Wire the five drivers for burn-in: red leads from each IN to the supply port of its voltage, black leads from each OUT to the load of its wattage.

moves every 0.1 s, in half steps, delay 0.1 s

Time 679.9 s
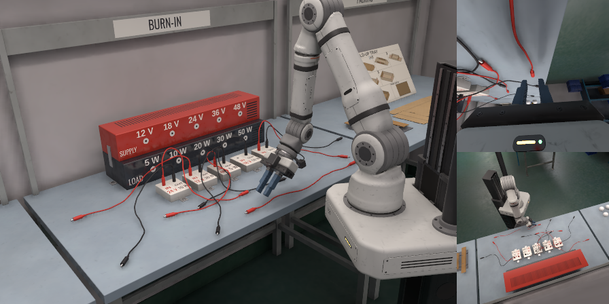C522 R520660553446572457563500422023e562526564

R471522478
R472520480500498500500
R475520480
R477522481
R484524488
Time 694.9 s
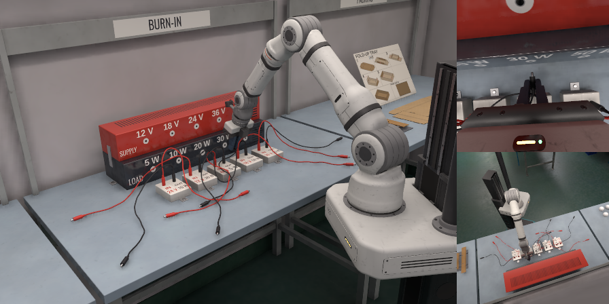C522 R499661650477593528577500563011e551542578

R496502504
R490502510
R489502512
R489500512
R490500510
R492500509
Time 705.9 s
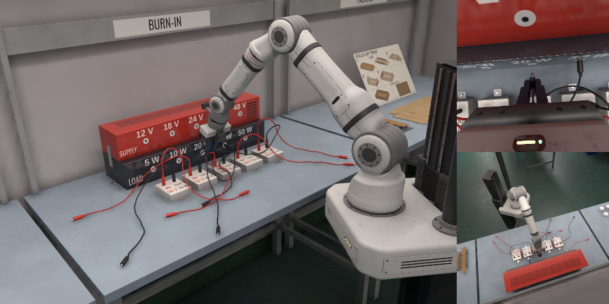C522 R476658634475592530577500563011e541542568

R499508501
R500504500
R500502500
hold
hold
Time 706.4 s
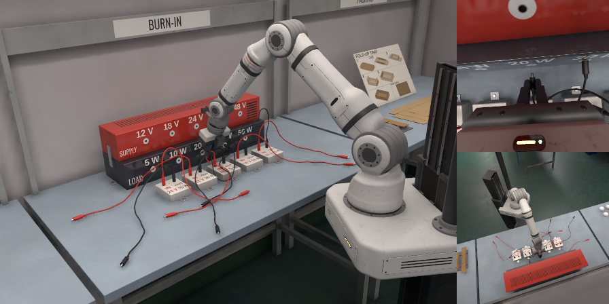C522 R476662634475592530577500563011e539544570

hold
hold
hold
hold
hold
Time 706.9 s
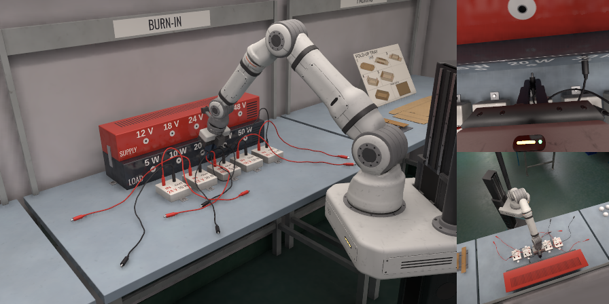C522 R476662634475592530577500563011e539544570

hold
hold
hold
hold
hold
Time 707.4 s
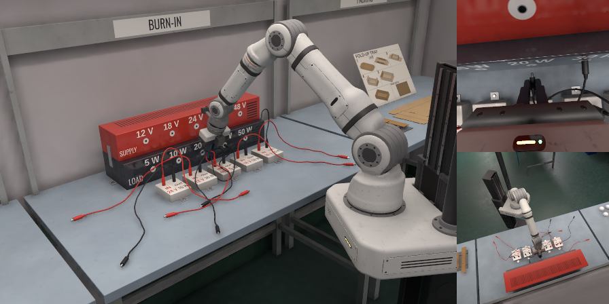C522 R476662634475592530577500563011e539544570

R496500507
R492500514
R492502514
R493500510
R493498507
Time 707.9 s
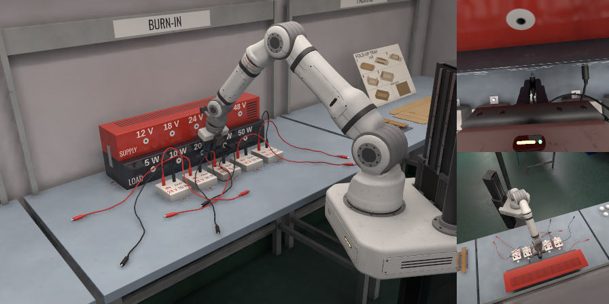C522 R474662637475592530577500563011e539545571

R493498507
R492500512
R489502515
R488500516
R487502520
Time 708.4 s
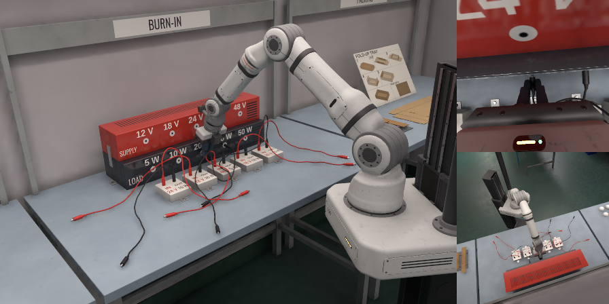C522 R473661639476592530577500563011e538547572

R487502520
hold
R493502510
R496502507
R500502503
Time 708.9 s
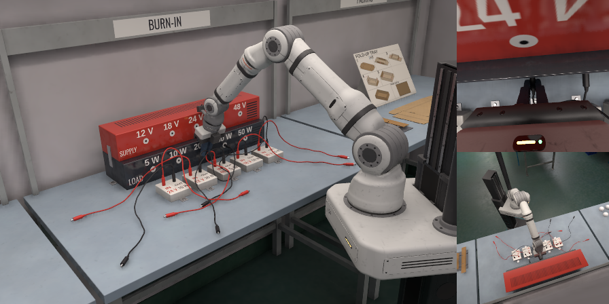C522 R472661639476593529577500563011e537548572

R503502500
hold
hold
R500500503
R499500504500500500512
hold
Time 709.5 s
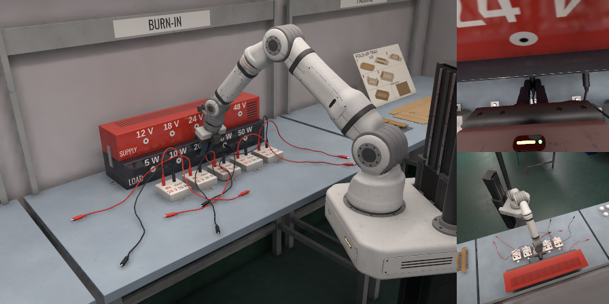C522 R472662639475592530577500563011e537548572

R501502501
R501500499
hold
hold
hold
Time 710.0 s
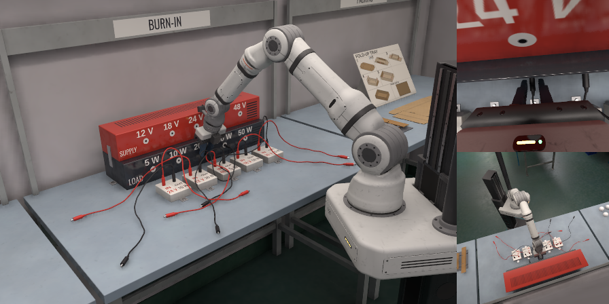C522 R472662640475592531577500563023e537548572

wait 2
R503492497
R504478493
R511446483
R519420468501494499500
R523412437503472491500
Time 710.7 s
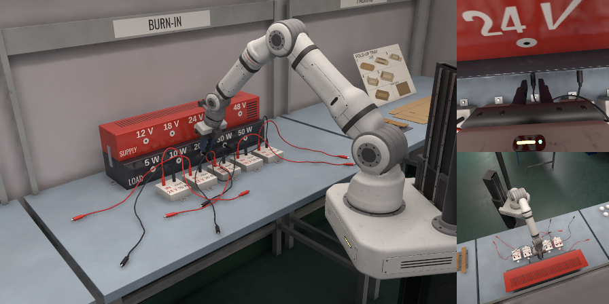C522 R474654637475592531577500564023e540543570

R523424410504452484500
R519450395502440480500
R516474389501434479500
R511492391499430480500
R509500396498430482500
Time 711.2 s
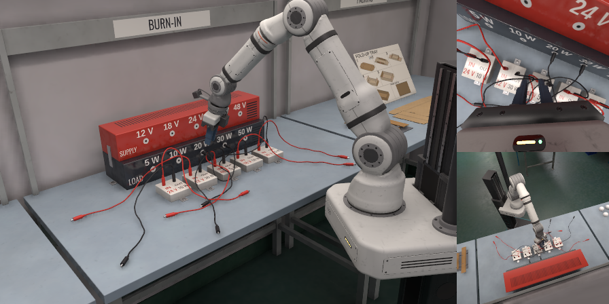C522 R479639611476595520536489593023e550527554

R509504402497430483500
R509504405495430485500
R508502406495430487500
R509502408495428490500
R508502409495428493500
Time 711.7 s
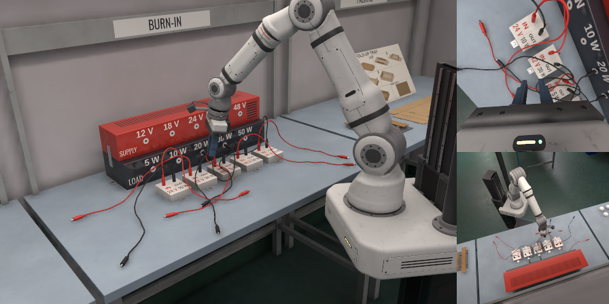C522 R481639585481598503470491595023e552522545

R506504411494430495500
R508504409493430496500
R509502410491430497500
R509500410492430500500
R508502409489430503500
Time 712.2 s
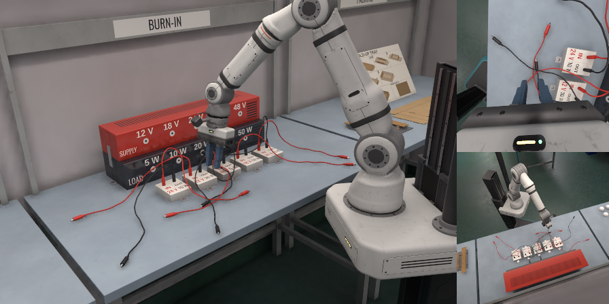C522 R483640560488598487417498555023e553520538

R508508406489430503500
R509516405487430502500
R510534403483430501500
R511552412482434499500
R506564440484452496500
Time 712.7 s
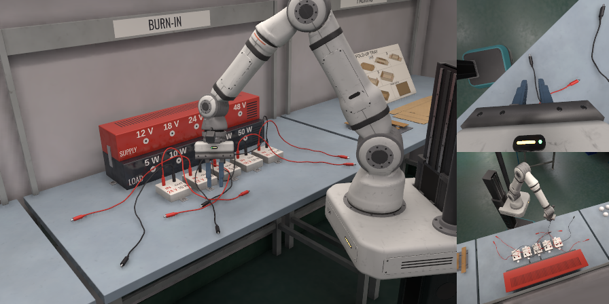C522 R486645534501595470400498493023e548521532

R504564469487470493500
R502546489493486496500
R501522499497496500500
R503506500
R501504501
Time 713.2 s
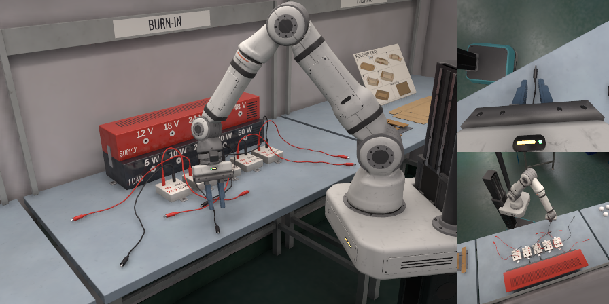C522 R487657528510593464404500473023e536529533

hold
hold
hold
R498518490500512500500
R498538479500522500500
R498548473500520500500
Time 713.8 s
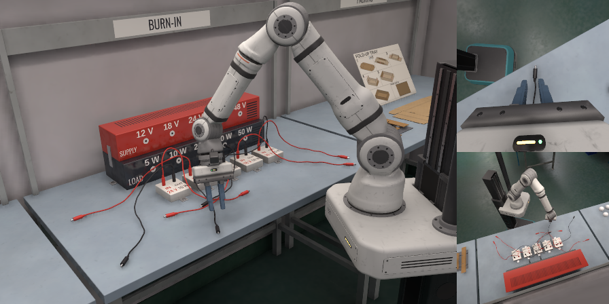C522 R487659527509593464403500476023e535530533

R499546477500514500500
R501536484
R501528493
R500520497
R501514499
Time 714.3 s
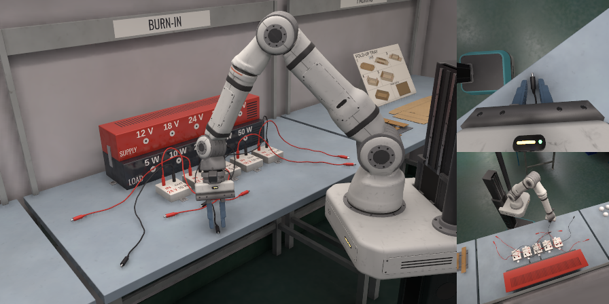C522 R486670522505593463401500487023e529535533

hold
R500502500
hold
R500502500500500500477
hold
hold
